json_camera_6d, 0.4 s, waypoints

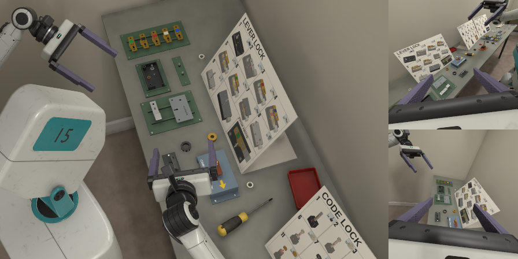R -26 52 1358, 1 -52 85, 98 -15 -10, 128. L -270 -174 1586, 81 55 21, -40 78 -47, 128. Base. Camera 1546, -1 -53 -85
{"right": {"position": [-0.026, 0.052, 1.358], "rotation": [-0.185, -0.838, -0.513, 0.983, -0.154, -0.103], "gripper": 0.128}, "left": {"position": [-0.270, -0.174, 1.586], "rotation": [0.423, -0.296, -0.856, -0.404, 0.784, -0.471], "gripper": 0.128}, "base": [0.000, 0.000, 0.000]}

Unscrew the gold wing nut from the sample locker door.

{"right": {"position": [-0.027, 0.053, 1.358], "rotation": [-0.186, -0.838, -0.513, 0.983, -0.154, -0.103], "gripper": 0.128}, "left": {"position": [-0.271, -0.174, 1.586], "rotation": [0.423, -0.296, -0.857, -0.405, 0.784, -0.471], "gripper": 0.128}, "base": [0.053, 0.002, 0.085]}
